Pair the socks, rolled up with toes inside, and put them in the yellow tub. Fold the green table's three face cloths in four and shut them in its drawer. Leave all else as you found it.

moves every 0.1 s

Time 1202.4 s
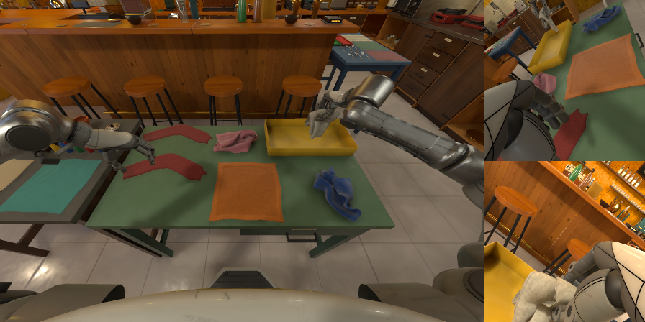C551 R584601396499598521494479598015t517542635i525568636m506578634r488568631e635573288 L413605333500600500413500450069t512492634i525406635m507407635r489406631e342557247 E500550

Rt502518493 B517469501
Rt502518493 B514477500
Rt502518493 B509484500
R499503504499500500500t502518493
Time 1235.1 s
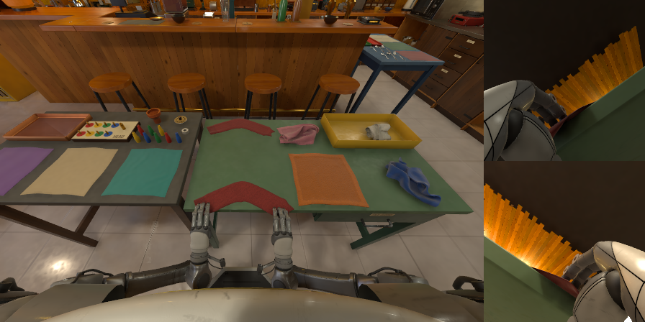C550 R534662314500511599500401511061t512511634i525589635m506589636r489588631e606636250 L464661318499511599500599489060t512487634i525412635m507411635r489412631e395636249 E500550

R501498498501500500500t501504500i500495500m500495500r500496500 L501501494501500500500t501496500i500505500m500505500r500504500
R501497498t501504500i500495500m500494500r500495500 L501499489t501496500i500505500m500505500r500505500
R500497498502500500500t501504500i500495500m500495500r500496500 L501498487502500501500t501496500i500505500m500505500r500505500
R500497498t501504500i500495500m500494499r500496500 L500497488t501496500i500505500m500506500r500505500
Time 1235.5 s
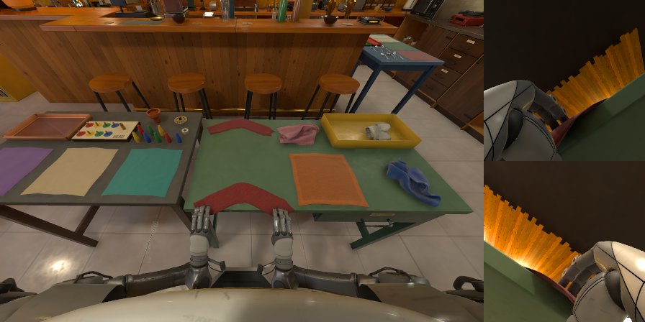C550 R534660313500509600500400509050t513516634i525583635m506583636r489583631e607636250 L465661315499509600500600491051t513483634i525415636m507415636r489416632e394636248 E500550

R501498498502500500500t501504500i500495500r500496500 L500497490502500500500t501496500i500506500m500506500r500505500e497499499
R501497498t501504500i500495500m500495500r500495500 L501496492t501496500i500506500m500506500r500505500
R501497498t501504500i500495500m500496500r500496500 L502495495t501496500i500506500m500505500r500505500
R501496499t501504500i500495500m500495500r500496500 L501495497t501496500i500505500m500505500r500505500
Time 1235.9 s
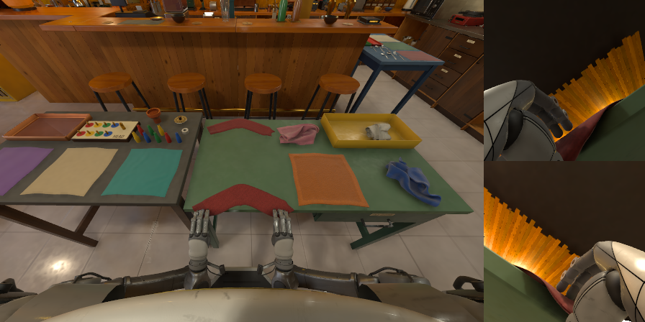C550 R534659312500508600500400508040t514521634i525577635m506577635r489577631e607636250 L465659312499507600500600493039t514478634i525423636m507422636r489423632e394636247 E500550

R501497499t501504500i500496500m501496500r500496500 L501496499t501496500i500505500m500505500r500504500
R500497499t501504500i500495500m501495500r500495500 L501496500t501496500i500505500m500505500r500504500
R500497499t501504500i500496500m500495500r500495500 L501496500t501496500i500505499m500505499r500504500
R501496499t501505500i500495500m500495500r500495500 L501496499t501496500i500505499m500505499r500505500
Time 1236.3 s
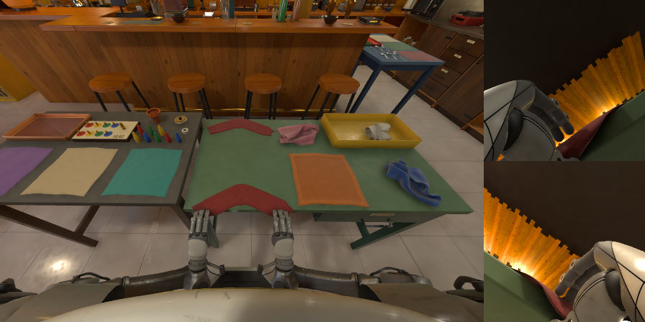C550 R534658312500508600500400508029t515526634i525571635m507571635r489572631e608635250 L465657312499507600500600493028t515473634i525429635m506429636r489428632e393635247 E500550

R501496499i500496500m500496500r500496500 L501496499t501496500i500504500m500504500r500504500
R501496499t501505500i500495500m500496500r500496500 L500497499t501496500i500504500m500504500r500505500
R501497500499500500500t501504500i500496500m500496500r500496500 L500497499499500500500t501496500i500504500m500504500r500504500
R501497500t501505500i500495500m500495500r500495500 L501496499t501495500i500505500m500505500r500505500
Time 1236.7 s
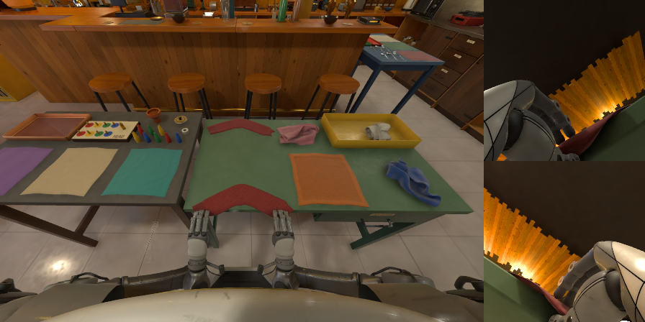C550 R534656312500508600500400508018t515532634i525566636m507566635r489566632e609635250 L464656312499508600500600492018t515468634i525434635m506434635r489434632e392635247 E500550

R501497499t501504500i500496500m500496500 L501496499499500500500m500504500r500504500
R501497499499499500500t501504500i500495500m500495500r500496500 L501497500499500500500t501496500i500504500m500505500r500505500
R501497499t501504500i500494500m500495500r500494500 L501497500t501496500i500505500m500505500r500506500
R501497499499500500500t501504500i500494500m500495500 L501497499499500500500t501496500i500505500m500505500r500506500
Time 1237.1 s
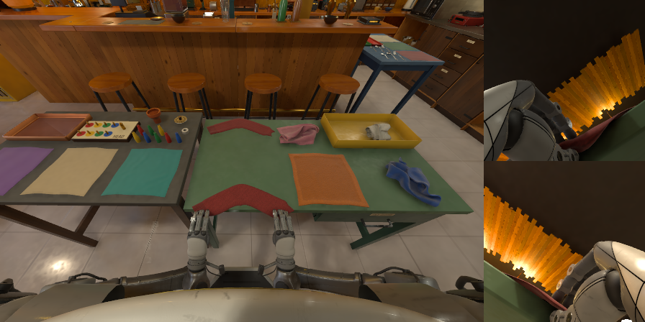C550 R534655312499510600500400510007t516537634i525560636m507560636r489561632e610634250 L464655312499510600500600490007t516463634i525440635m506440635r489440632e391634247 E500550

Rt501504501i500494500m500495500r500494500 L501498499t501496500i500505500m500505500r500506500
Rt501504500i500494499m500495500r500494500 Lt501496500i500505500m500505500r500506500
Rt501505500i500495499m500494500r500494500 Lt501496501i500505500m500505500
Rt501506500 Lt501495500i499505499m500505500r500503499
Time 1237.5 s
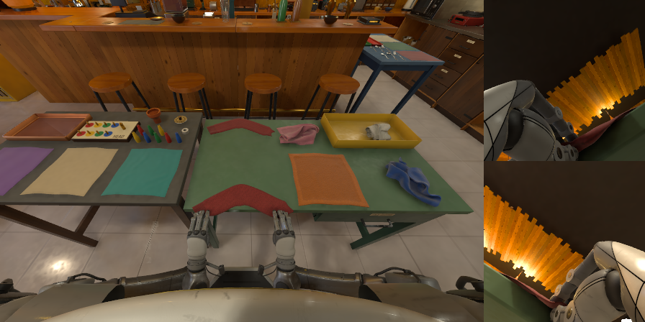C550 R534654312499510599500401510000t517540635i526554636m507554636r489553632e610634250 L465654312499510599500599490000t517461635i526445636m507445636r489447632e391634247 E500550

Lt501493500
Rt501506498i499496498m500496498 Lt501493498i499504499m500504498
Rt502514495i498492497m499494497 Lt502486495i498508497m499506496
Rt502520493i497489496m499493496 Lt503479492i497512495m499508495
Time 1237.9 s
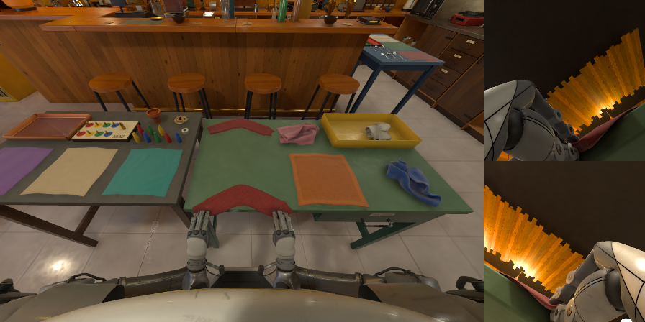C550 R534654312499510599500401510000t517539635i526552635m507553636r489551632e610634250 L465654312499510599500599490000t517460636i526446636m507446637r489449631e391634247 E500550

Rt503523492i496489496m499493496 Lt503477492i496512495m499509496
Rt503523492 Lt503477492
Rt503522492 Lt503477492
Rt503522492 Lt503478492i498513495
Rt503522492 Lt503478492
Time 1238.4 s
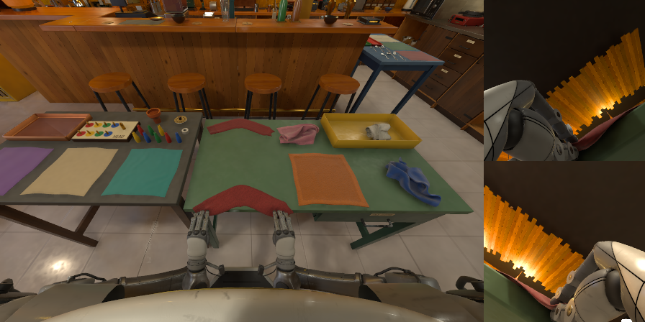C550 R534654312499510599500401510000t517541635i524552635m507553636r489551632e610634250 L465654312499510599500599490000t517459635i524446636m507447637r489449631e391634247 E500550

Rt503522492 Lt503478492
Rt503522492 Lt503478492
Rt503522492 Lt503478492
R501500500t503522492 L501499499t503478492
R501495500498500500500t503522492 L501494499498500501500t503478492
R501488499496500500500t503522492 L501487499496500501500t503478492
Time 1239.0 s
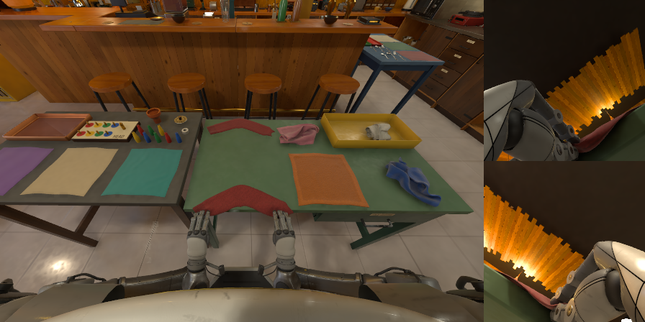C550 R534654312499511599499401511000t517541635i524552635m507553636r489551632e611633250 L465653312499511599500599489000t517459635i527447635m507447637r489449631e390634246 E500550

R501479499494500501500t503522492 L500479499494500500500t503478492
R501472499492500501500t503522492 L500472499493500500500t503478492
R501464500490500500500t503522492 L501464500490501500500t503478492
R501459502489500500500t503522492 L501458502488501500500t503478492e480484500
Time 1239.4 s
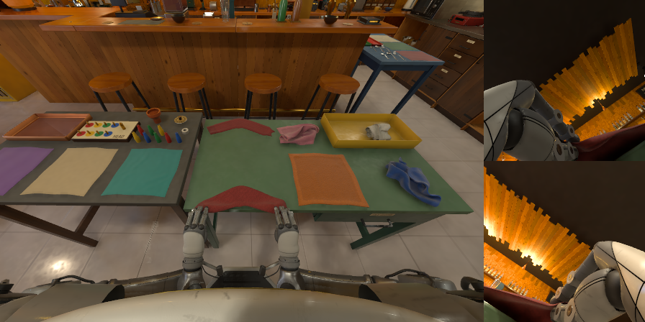C550 R534643312500523597500403523000t517541635i524553635m507553636r489551632e617630248 L464643312499523597500597477000t517459635i527447635m507447637r489449631e384630245 E500550

R500456508488500500500t503522492e511491504 L500456508488501500500t503478492e482485504
R500455515488501500500t503522492e506494509 L499455516488501500500t503478492e485487508
R500459520488501500500t503522492e501497512 L499459522488501500500t503478492e490490511
R500465523488501501500t503522492e496500515 L500464525489501500500t503478492e494492515
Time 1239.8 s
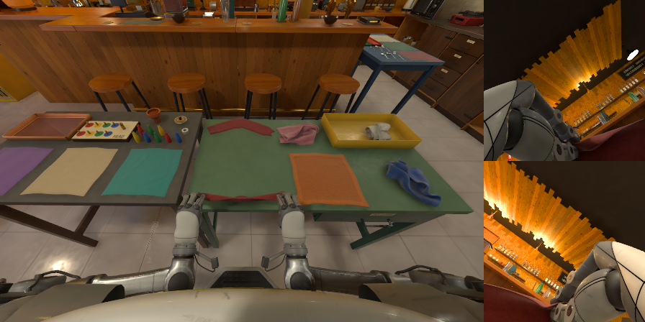C550 R534626318501541591500409541000t517541635i524553635m507553636r489551632e621626251 L464626318500541591499591459000t517459635i527447635m507447637r489449631e378625248 E500550

R500474525490501501500t503522492 L500473527491501500500t503478492e497493518
R499481528493500500500t503522492 L500480529493500500500t503478492e498493521
R499486532495500500500t503522492 L499485533494500500500t503478492e499493524
R500487536495501500500t503522492 L500487537495500500500t503478492e499491527
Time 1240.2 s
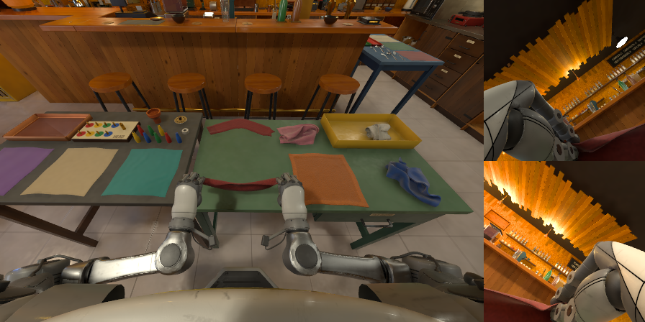C550 R533617329501552586501414552000t517541635i524553635m507553636r489551632e619626259 L464617330501552586499586448000t517459635i527447635m507447637r489449631e378623257 E500550

R500489539495501500500t503522492 L499488541495500500500t503478492e499490529
R500489542495501501500t503522492 L499489543495500500500t503478492e499488530
R500491543495501501500t503522492 L499491545495500501500t503478492e499486531
R500493544495501500500t503522492 L499492546495500500500t503478492e499485530
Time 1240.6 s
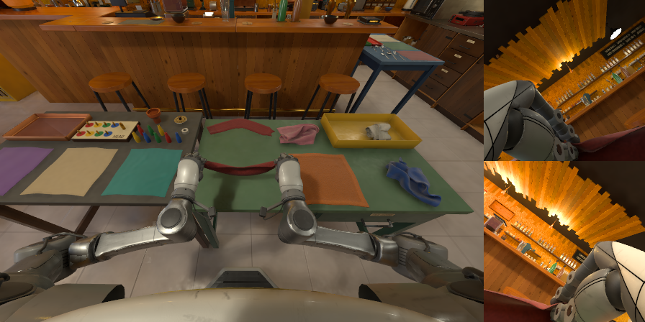C550 R532613346501558581502419558000t517541635i524553635m507553636r489551632e616623271 L463613347502558581498581442000t517459635i527447635m507447637r489449631e379619269 E500550

R500495545495501500500t503522492 L498493546495500500500t503478492e500484529
R500496545495501500500t503522492 L498495546495500500500t503478492e500484527
R501497543496501500500t503522492 L499496545496500500500t503478492e501485525
R501498542497501500500t503522492 L499498543497500500500t503478492e502486522
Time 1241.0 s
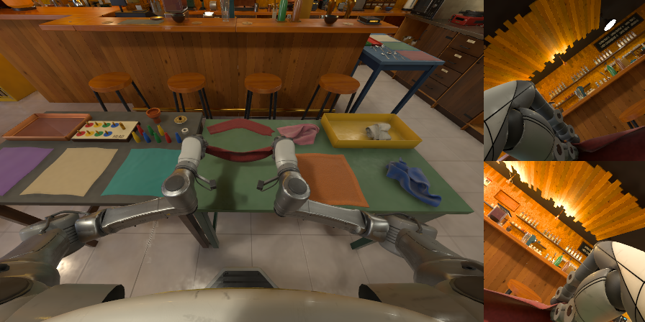C550 R532611364502564577502423564000t517541635i524553635m507553636r489551632e613619283 L463611365503564577497577436000t517459635i527447635m507447637r489449631e380613281 E500550

R501499541498501501500t503522492 L498499542t503478492e503487520
R501500541499501501500t503522492 L498499543499500500500t503478492e503488519
R501501541499501500500t503522492 L498499543499500500500t503478492e505488519
R501500541499501500500t503522492 L498499543499500500500t503478492e506489519
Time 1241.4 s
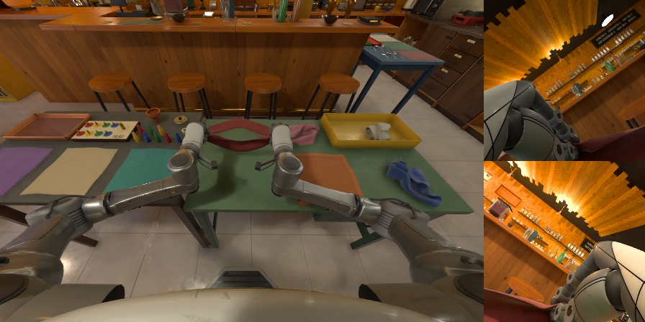C550 R531611381502566575502425566000t517541635i524553635m507553636r489551632e610615292 L462611383503566575497575434000t517459635i527447635m507447637r489449631e382608290 E500550

R501499541499501501500t503522492 L498499543499500500500t503478492e507489519
R501500541499501501500t503522492 L498500543498500500500t503478492e508490519
R501500542498501500500t503522492 L498499543t503478492e510489519
R501501541t503522492 L498499543499500500500t503478492e511490519
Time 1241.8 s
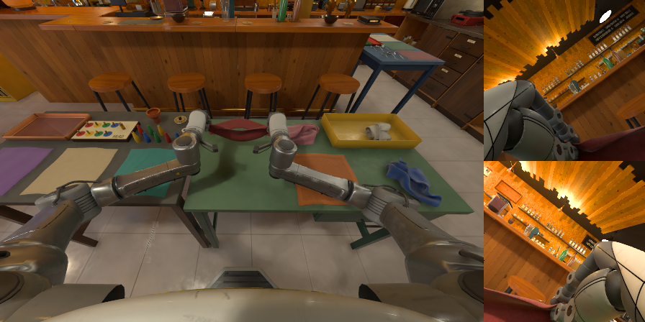C551 R531611398503568573503427568000t517541635i524553635m507553636r489551632e605611300 L461611400503568573496573432000t517459635i527447635m507447637r489449631e386604298 E500550

R501500541499501500500t503522492 L498499543499500500500t503478492e512490519
R501501541499501501500t503522492 L498500542498500500500t503478492e514491519
R501500542499501501500t503522492 L498499542t503478492e515490519
R502500542499501500500t503522492 L498499543499500500500t503478492e517490520
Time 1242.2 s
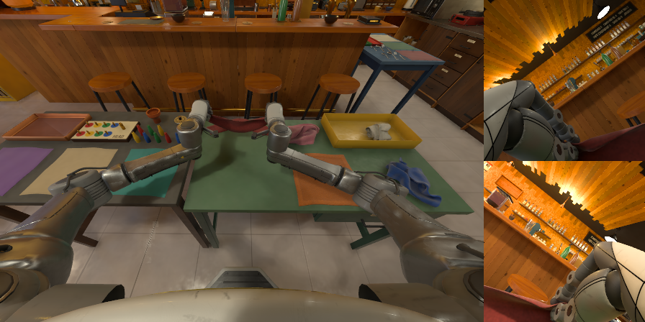C551 R530611415503570572504428570000t517541635i524553635m507553636r489551632e599606308 L461611418504570572496572430000t517459635i527447635m507447637r489449631e392599306 E500550

R502500541499501500500t503522492 L499500543499500500500t503478492e520491520
R502500541499501501500t503522492 L499500542499500500500t503478492e522491519
R502502541t503522492 L499502541t503478492e526493519
R503504541t503522492 L499504542t503478492e530495519
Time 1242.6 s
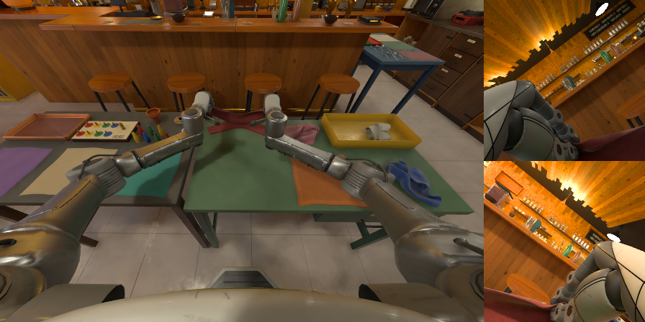C551 R530612432503571570504430571000t517541635i524553635m507553636r489551632e591601316 L461611435504571570495570429000t517459635i527447635m507447637r489449631e401596314 E500550

R504507540t503522492 L500507542t503478492e535497519
R505509540t503522492 L501507541t503478492e539496518
R505509537t503522492 L501508537t503478492e541496517
R504508531t503522492 L500507531t503478492e541496514
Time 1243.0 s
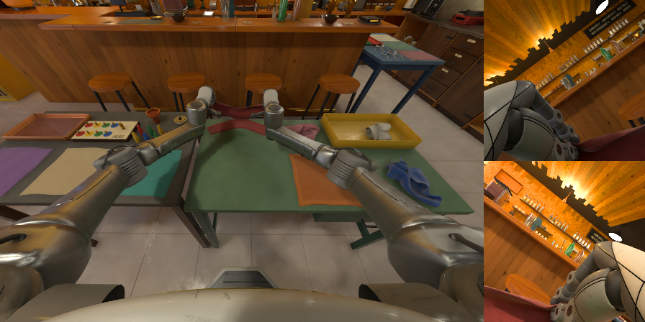C551 R531615448503571570504430571000t517541635i524553635m507553636r489551632e580596322 L461614452504571570495571429000t517459635i527447635m507447637r489449631e416593322 E500550

R503506523t503522492 L500506523t503478492e536495511
R503504516t503522492 L500505515t503478492
R504503508t503522492 L500504507t503478492
R503501502t503522492 Lt503478492
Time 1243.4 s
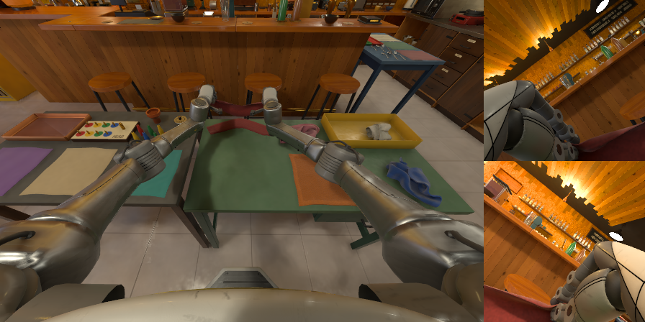C551 R531617456503571570504429571000t517541635i524553635m507553636r489551632e571593325 L461616460504571571496571429000t517459635i527447635m507447637r489449631e428591325 E500550

Rt503522492 Lt503478492
Rt503522492 Lt503478492
Rt503522492 Lt503478492
Rt503522492 Lt503478492
Rt503522492 L501498497t503478492
R502500498t503522492 L501497496t503478492
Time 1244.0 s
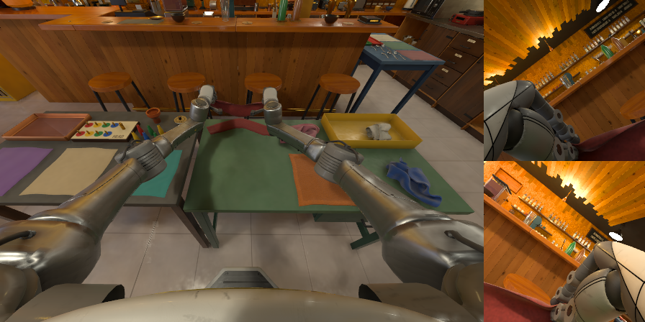C551 R532617456503571571505429571000t517541635i524553635m507553636r489551632e571593325 L461617460504571571496571429000t517459635i527447635m507447637r489449631e428591325 E500550

Rt503522492 L501497496t503478492
Rt503522492 Lt503478492
R501499498t503522492 Lt503478492
Rt503522492 Lt503478492
Rt503522492 L501498497t503478492
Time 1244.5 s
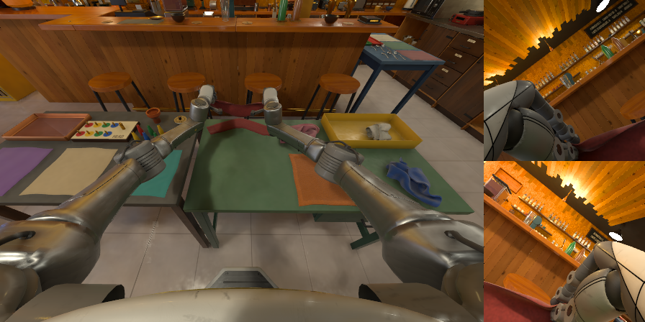C551 R532617456503571571505429571000t517541635i524553635m507553636r489551632e572593325 L461616460504571571496571429000t517459635i527447635m507447637r489449631e428592325 E500550

Rt503522492 Lt503478492
Rt503522492 Lt503478492
Rt503522492 Lt503478492
Rt503522492 Lt503478492
Rt503522492 Lt503478492
R501500499t503522492 L501499499t503478492
R500502501500500499500t503522492 L501501501t503478492
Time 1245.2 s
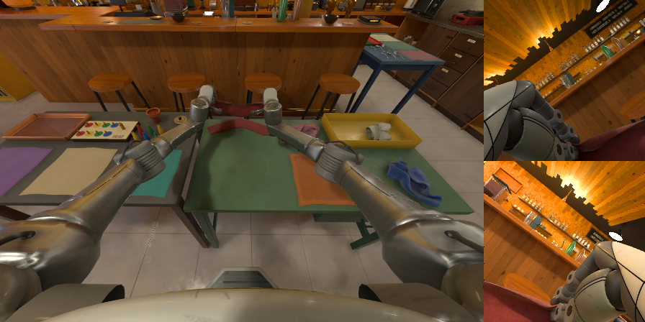C551 R532617456503571571505429571000t517541635i524553635m507553636r489551632e571593325 L461616460504571571496571429000t517459635i527447635m507447637r489449631e428592325 E500550

R499504503t503522492 L500503503t503478492
R498506503t503522492 L499505503t503478492
R498507501499500500500t503522492 L498508501t503478492
R499509498498500500500t503522492 L499510497498500500500t503478492
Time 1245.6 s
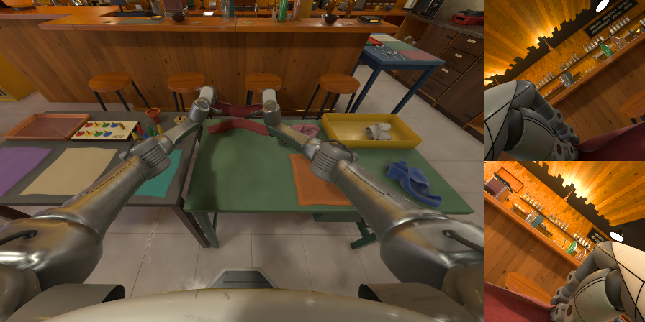C551 R531620457504571570504430571000t517541635i524553635m507553636r489551632e568593326 L461619462504571571496571430000t517459635i527447635m507447637r489449631e432590327 E500550

R500510493498500500500t503522492 L499510491497500500500t503478492
R501511487497500500500t503522492 L500509486497500500500t503478492
R501510484496500500500t503522492 L500509483497500501500t503478492
R501511483496500500500t503522492 L500509481496500501500t503478492
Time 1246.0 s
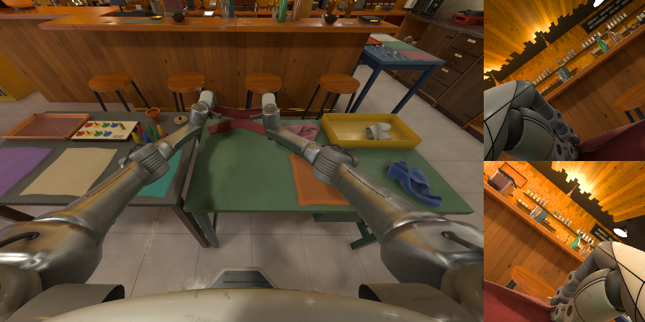C551 R530625453504574567504433574000t517541635i524553635m507553636r489551632e570596324 L460624458504574567495568426000t517459635i527447635m507447637r489449631e429595324 E500550

R501511484496500501500t503522492 L501510482496500500500t503478492
R501512485495500501500t503522492 L501511484495500500500t503478492
R501511487494500500500t503522492 L502511486494500501500t503478492
R502512487494500500500t503522492 L501511487494500501500t503478492
